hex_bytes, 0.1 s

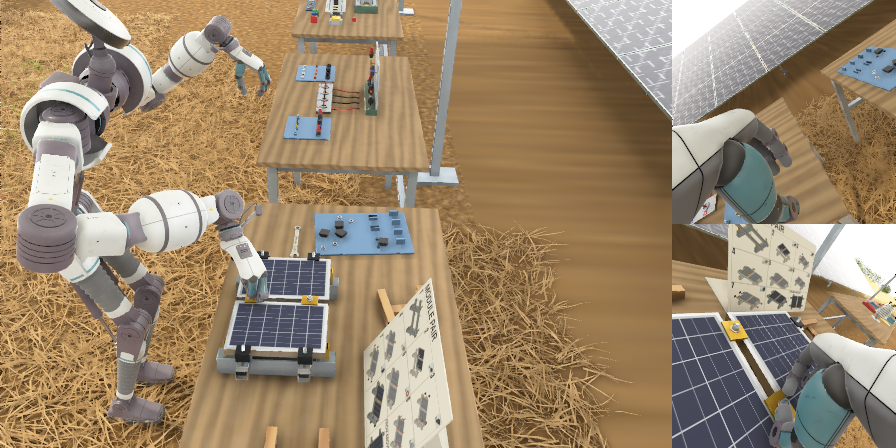R -196 1112 1282, 0 100 0, 51 0 -86, 5, tips 26 40 134, 27 76 135, 9 56 79. L -298 941 2272, 1 100 0, -100 1 3, 40, tips 21 -28 153, 33 -89 155, 9 -88 155. Base. Camera 1232, 1 56 83, 100 -2 0

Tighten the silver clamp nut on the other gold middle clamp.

8008008007FC7F85A6F2F7F37F28008008008008007F1844800800800800800800AA7800800800800800800800800800800800800
